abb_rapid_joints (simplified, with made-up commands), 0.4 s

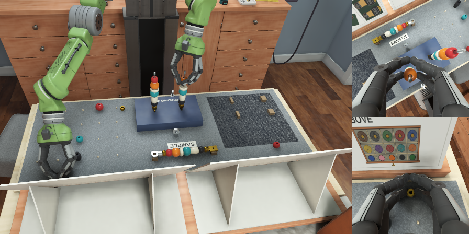R joints 18 20 37 27 32 -48 74, 750 -361 36, 71 0 -70, 0 -100 0, 0, tips 18 -8 146, 18 5 146, -18 15 147, -18 -14 146. L joints -16 -28 87 60 45 -115 115, 529 44 184, 36 -22 -91, -50 -86 1, 0, tips 18 6 146, 18 -7 146, -18 -20 146, -18 20 147. Torso joints 799. Base. Camera 1249 -132 757, -69 16 -71, 16 99 6
T_ROB_R: MoveAbsJ [18.3,19.9,36.8,26.8,32.1,-48.0,74.3], v10, fine, tool0;
T_ROB_R: g_MoveTo 0.0;
T_ROB_R: Set_thumb [18.4,-7.7,146.0];
T_ROB_R: Set_index [18.4,5.3,146.1];
T_ROB_R: Set_middle [-18.4,15.3,146.7];
T_ROB_R: Set_ring [-18.4,-14.5,146.4];
T_ROB_L: MoveAbsJ [-15.5,-28.2,86.9,59.5,44.7,-115.1,115.4], v10, fine, tool0;
T_ROB_L: g_MoveTo 0.0;
T_ROB_L: Set_thumb [18.4,5.8,146.0];
T_ROB_L: Set_index [18.4,-7.2,146.0];
T_ROB_L: Set_middle [-18.4,-19.9,146.4];
T_ROB_L: Set_ring [-18.4,19.6,146.6];
Set_torso [799.0];
Set_base [0.0,0.0,0.0];

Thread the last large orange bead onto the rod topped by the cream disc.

T_ROB_R: MoveAbsJ [18.3,20.0,36.5,26.7,32.2,-47.9,74.2], v10, fine, tool0;
T_ROB_R: Set_thumb [18.4,-5.4,145.0];
T_ROB_R: Set_index [18.4,1.4,144.6];
T_ROB_R: Set_middle [-18.4,9.1,144.9];
T_ROB_R: Set_ring [-18.4,-9.8,144.4];
T_ROB_L: MoveAbsJ [-15.6,-28.5,85.4,60.0,43.5,-113.0,114.2], v30, fine, tool0;
T_ROB_L: Set_thumb [18.3,3.8,145.3];
T_ROB_L: Set_index [18.4,-3.7,144.6];
T_ROB_L: Set_middle [-18.4,-15.0,145.0];
T_ROB_L: Set_ring [-18.4,14.4,145.1];
